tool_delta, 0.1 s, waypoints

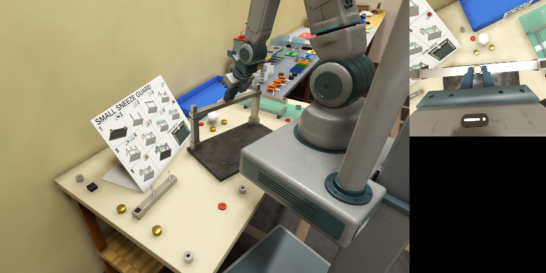R 87 426 902, -28 88 39, 82 1 57, 20. Base. Camera 630, -1 56 83, 100 2 0

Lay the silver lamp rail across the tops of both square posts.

R497500505500500500480 B500500500
